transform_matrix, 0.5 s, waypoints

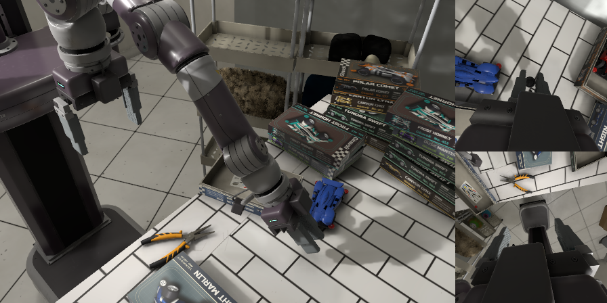R 414 -10 283, 0 0 -100, 0 -100 0, 94. L 713 193 50, 61 20 -77, 32 -95 0, 23. Camera 893 -230 670, -51 54 -67, 73 68 -1
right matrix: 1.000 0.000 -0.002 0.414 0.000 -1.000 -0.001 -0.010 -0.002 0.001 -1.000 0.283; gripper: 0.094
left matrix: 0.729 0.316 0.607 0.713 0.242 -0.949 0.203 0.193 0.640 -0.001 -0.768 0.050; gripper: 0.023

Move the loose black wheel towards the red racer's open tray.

right matrix: 1.000 0.000 -0.001 0.414 0.000 -1.000 -0.001 -0.010 -0.001 0.001 -1.000 0.283
left matrix: 0.768 0.001 0.641 0.697 -0.002 -1.000 0.005 0.119 0.641 -0.005 -0.768 0.050; gripper: 0.000
